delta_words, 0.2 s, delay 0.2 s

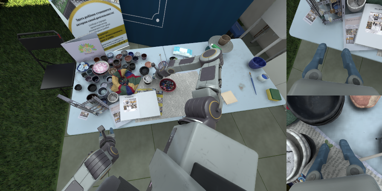R 89 715 459, -36 86 35, 54 -11 83, 24. L -207 577 6, -39 74 54, 92 34 21, 34. Base. Camera 738, 0 93 36, 100 0 0

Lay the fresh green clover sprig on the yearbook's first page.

R left 5 down 4 away 5 ccw 3 L right 0 B500500500
